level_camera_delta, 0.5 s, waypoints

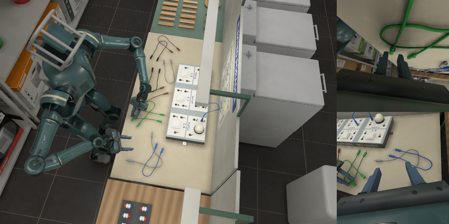R -176 1405 537, 78 61 18, 22 1 -98, 60. L -181 1543 781, -37 70 -61, 84 -2 -54, 23. Base. Camera 1572, 3 88 47, 100 -3 0

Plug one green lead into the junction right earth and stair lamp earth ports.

R500500500499500501500 L496510502500500500500 B501501500
